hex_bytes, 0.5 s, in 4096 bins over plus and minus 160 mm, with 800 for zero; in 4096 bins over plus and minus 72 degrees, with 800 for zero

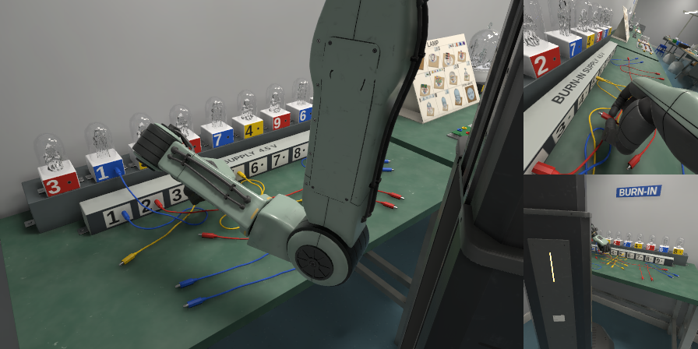R -127 510 742, -16 95 27, 85 -1 53, 0, tips 23 43 128, 25 67 130, 8 54 75, -14 52 67. Base. Camera 554, 0 51 86, 100 0 0

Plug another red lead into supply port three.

97A72F96F80A7F97D2FFF800800800800800800800800800800800800800800800
